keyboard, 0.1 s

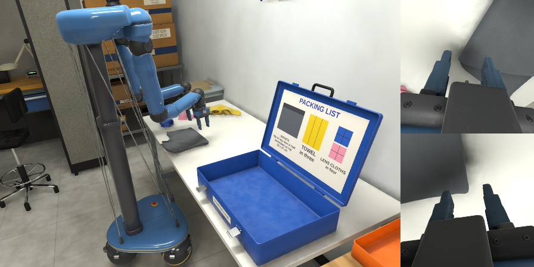R -28 733 1635, 9 99 5, 89 -10 45, 46. L -105 733 1799, 13 99 -1, -67 8 -73, 47. Base. Camera 850, -3 43 90, 100 7 0

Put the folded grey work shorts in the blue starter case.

R> a1 f8 w1 k1 j2 z3 L> f8 s1 k1 e3 j2
